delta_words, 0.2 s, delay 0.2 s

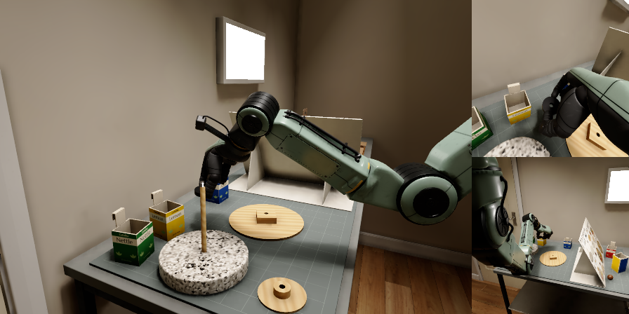R -81 268 668, -37 93 -6, -17 0 98, 22, tips 23 28 129, 23 84 130, 8 54 76, -14 51 68. Base. Camera 375, 0 26 97, 100 0 0

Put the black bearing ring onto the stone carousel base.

R right 10 up 75 near 72 tipaway 0 close 15t501506498i501495498m500500500r500500500 B500500500
